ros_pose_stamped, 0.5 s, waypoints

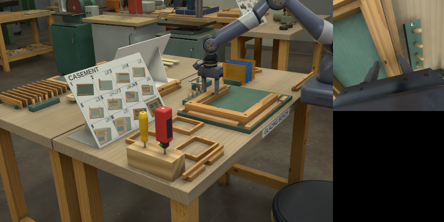R 518 357 66, 0 0 -100, 100 0 0, 54. Base. Camera -347 1777 642, 58 -72 -38, -79 -61 -4
pose: {position: {x: 0.5176, y: 0.3566, z: 0.0657}, orientation: {x: 0.706, y: 0.708, z: -0.003, w: 0.000}}
gripper: {position: 0.0537}
base: {forward: 0.0000, left: 0.0000, turn_left: 0.000}

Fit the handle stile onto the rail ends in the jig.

pose: {position: {x: 0.5177, y: 0.3567, z: 0.1045}, orientation: {x: 0.707, y: 0.708, z: -0.003, w: 0.000}}
base: {forward: 0.0001, left: 0.0001, turn_left: 0.000}
